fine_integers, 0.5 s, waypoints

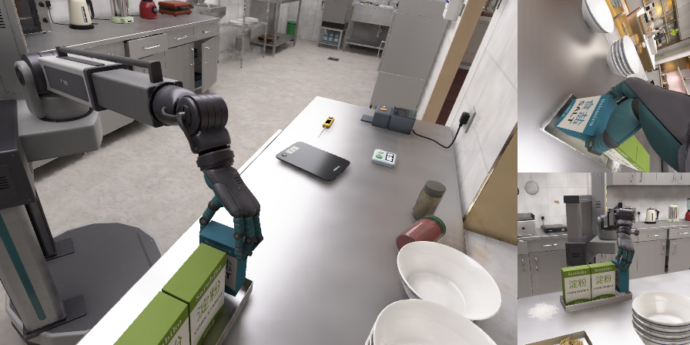R 240 -766 148, -34 -11 -93, 53 -85 -10, 76, tips 15 0 123, 21 92 122, 4 90 123, -13 89 119, -28 88 105. Camera 27 -1147 582, 48 69 -54, 85 -52 9
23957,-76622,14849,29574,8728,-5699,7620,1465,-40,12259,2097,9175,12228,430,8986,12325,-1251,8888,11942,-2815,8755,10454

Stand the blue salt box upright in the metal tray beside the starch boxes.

23893,-76695,11991,29557,8636,-5897,6073,1528,3456,11860,2020,7764,12431,425,8480,12310,-1269,8592,11955,-2824,8757,10453
